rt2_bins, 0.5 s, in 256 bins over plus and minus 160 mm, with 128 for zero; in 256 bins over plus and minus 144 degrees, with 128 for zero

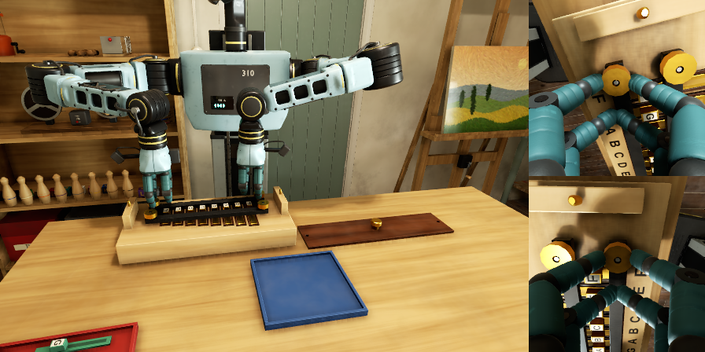R 393 -173 81, 0 0 -100, -98 -18 0, 19, tips 18 -17 130, 19 18 131, -19 5 126, -19 -5 126. L 356 43 81, -1 0 -100, 100 -9 -1, 19, tips 19 17 130, 19 -18 130, -19 -5 126, -19 5 126. Base. Camera 1083 46 442, -92 4 -40, 4 100 1

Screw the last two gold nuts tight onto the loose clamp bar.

0 132 128 128 128 128 114 246 128 128 129 128 129 128 128 128 129 128 127 129 125 129 128 128 128 119 247 128 128 128 128 128 128 128 128 128 128 128 128 128 128 128
